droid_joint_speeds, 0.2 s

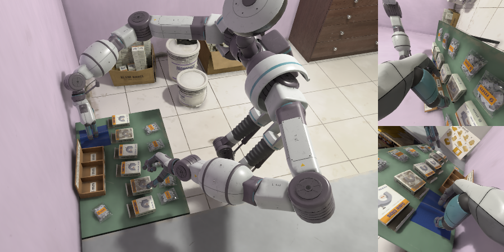R joints 111 36 -96 72 122 -60 -68, 819 -124 837, -1 0 -100, -3 100 0, 40, tips 21 27 153, 30 88 154, 6 88 154. L joints -47 105 50 129 56 -13 -37, 625 235 881, 71 -3 -70, 5 100 0, 48, tips 22 -11 153, 21 -105 154, 8 -54 92. Torso joints 413. Base. Camera 724 993 2036, -23 -63 -74, -95 31 3

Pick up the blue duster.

[-0.11, -0.04, 0.00, -0.09, 0.00, 0.03, -0.11, 0.66, 0.000, 0.000, 0.000, 0.000, 0.000, 0.000, 0.000, 0.000, 0.000, -0.01, 0.00, 0.00, 0.00, 0.00, 0.00, 0.00, 0.59, 0.000, 0.000, 0.000, 0.000, 0.000, 0.000, 0.000, 0.000, 0.000, 0.001, 0.000, 0.000, 0.00]
